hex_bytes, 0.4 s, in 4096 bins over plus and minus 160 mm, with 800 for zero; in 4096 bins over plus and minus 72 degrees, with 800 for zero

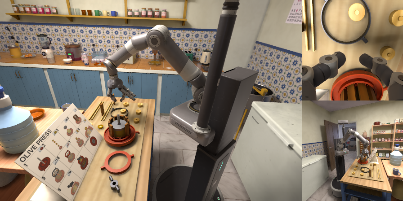R -235 576 1020, 8 100 4, 100 -8 2, 22, tips 0 -24 176, 30 122 159, 0 22 178, -30 125 157. Base. Camera 758, 1 49 87, 100 -3 0

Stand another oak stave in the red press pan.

C6463788381C92570DDA6800800800800800800800800800800800800800800800
